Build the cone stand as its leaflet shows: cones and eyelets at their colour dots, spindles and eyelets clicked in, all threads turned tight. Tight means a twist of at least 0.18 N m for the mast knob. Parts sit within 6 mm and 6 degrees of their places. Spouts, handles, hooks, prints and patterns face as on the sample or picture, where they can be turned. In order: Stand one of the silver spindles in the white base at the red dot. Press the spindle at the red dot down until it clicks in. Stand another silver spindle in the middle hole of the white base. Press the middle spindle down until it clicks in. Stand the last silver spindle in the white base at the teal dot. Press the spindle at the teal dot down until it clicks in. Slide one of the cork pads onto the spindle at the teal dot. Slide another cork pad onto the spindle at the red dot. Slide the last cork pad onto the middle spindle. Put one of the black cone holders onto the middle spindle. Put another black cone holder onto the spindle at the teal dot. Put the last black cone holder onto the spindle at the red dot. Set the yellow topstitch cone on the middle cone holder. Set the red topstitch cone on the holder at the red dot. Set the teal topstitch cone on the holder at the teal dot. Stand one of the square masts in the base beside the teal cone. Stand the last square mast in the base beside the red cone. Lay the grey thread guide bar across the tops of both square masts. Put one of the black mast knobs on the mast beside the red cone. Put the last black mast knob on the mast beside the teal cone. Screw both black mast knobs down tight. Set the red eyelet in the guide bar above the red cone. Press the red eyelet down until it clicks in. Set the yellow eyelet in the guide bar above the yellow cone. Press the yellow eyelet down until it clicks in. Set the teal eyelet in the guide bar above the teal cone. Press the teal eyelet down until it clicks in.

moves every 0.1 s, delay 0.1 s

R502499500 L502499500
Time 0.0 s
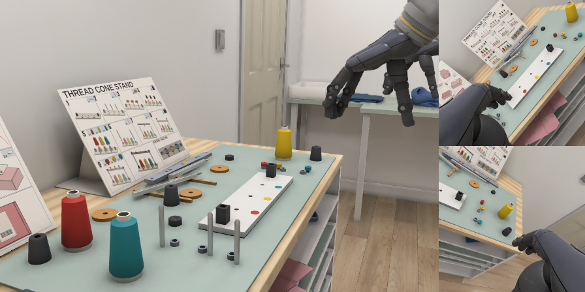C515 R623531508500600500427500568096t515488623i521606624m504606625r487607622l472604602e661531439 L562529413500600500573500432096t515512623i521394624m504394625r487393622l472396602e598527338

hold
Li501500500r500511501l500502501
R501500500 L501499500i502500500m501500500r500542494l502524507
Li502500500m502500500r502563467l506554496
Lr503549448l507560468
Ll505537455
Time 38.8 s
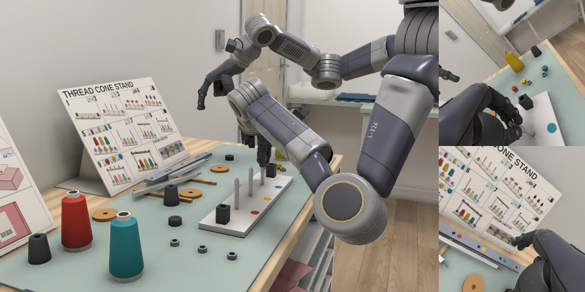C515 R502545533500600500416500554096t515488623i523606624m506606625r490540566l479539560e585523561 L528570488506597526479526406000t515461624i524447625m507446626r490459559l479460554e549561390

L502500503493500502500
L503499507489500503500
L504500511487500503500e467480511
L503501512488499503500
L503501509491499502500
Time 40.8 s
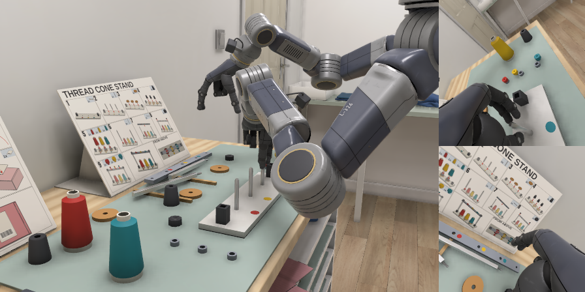C515 R502545533500600500416500554096t515488623i523606624m506606625r490540566l479539560e585523561 L529572492500600502479502402020t515471624i524436625m507435625r490460562l478461557e535552397

L501491500r500500502
L501483499l500500501
L499483496504500499500r500499501
L497488493508500498500r500499501
L494494491511500498500
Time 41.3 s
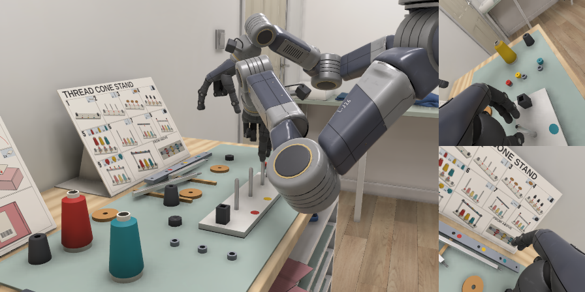C515 R502545533500600500416500554096t515488623i523606624m506606625r490540566l479539560e585523561 L529567492500600504478504402020t515471624i524436625m507435625r490460565l479461559e534550397

L494499490512500498500
L496504493508500498500
L499508497504500499500
L500510500
L500510500
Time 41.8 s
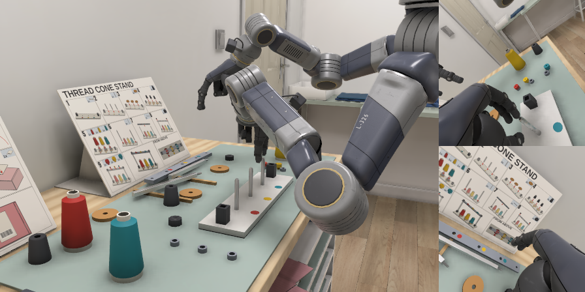C515 R502545533500600500416500554096t515488623i523606624m506606625r490540566l479539560e585523561 L526567489504598521479521405020t515471624i524436625m507435625r490460566l479461559e543557391

L501510499
L501512499i500500501
L501513499
hold
Li501499502
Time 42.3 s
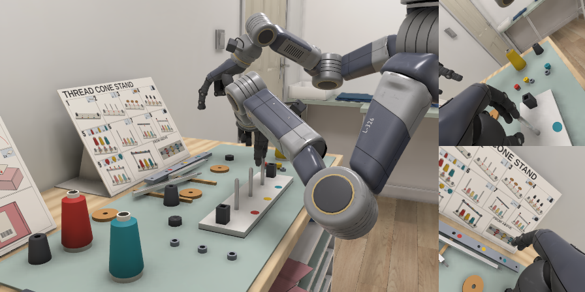C515 R503545532500600500416500554096t515488623i523606624m506606625r490540566l479539560e585523561 L526569489504597523479524405020t515471624i523436624m507435625r490460566l479461559e546559391

hold
R500501500t500504501i500493501m500496500 L501511500
R500508500t500512501i500485501m500488500 L501502500e492494499
R500517501i500486501m500488500 L500491499t500504500i501493502m500496500
R501527501t500513500i501489500m500488500 L496478498497498500500t500513500i501483501m500487500
